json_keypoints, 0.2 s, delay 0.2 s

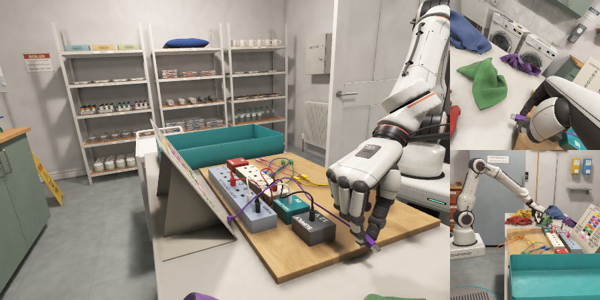R 676 116 68, 10 9 -99, 97 -23 7, 0, tips 22 52 176, 23 81 178, 9 64 89, -14 61 80, -31 59 72. Base. Camera 1134 312 388, -53 -80 -29, -82 57 -6
{"arm": {"points": [664.7, 105.8, 187.0, 666.5, 118.7, 67.3, 685.9, 114.2, 68.8], "thumb": [21.9, 52.1, 175.9], "index": [23.4, 81.5, 177.6], "middle": [9.2, 64.1, 88.7], "ring": [-14.1, 60.5, 79.7], "little": [-31.0, 59.5, 72.1]}, "base": [0.0, 0.0, 0.000]}

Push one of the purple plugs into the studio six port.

{"arm": {"points": [669.6, 95.1, 250.3, 672.8, 105.7, 130.4, 692.2, 101.1, 132.1], "thumb": [23.8, 69.7, 170.0], "index": [25.4, 66.0, 171.9], "middle": [9.1, 64.1, 88.5], "ring": [-14.3, 60.1, 80.1], "little": [-30.1, 58.9, 72.5]}, "base": [0.0, -0.1, 0.000]}
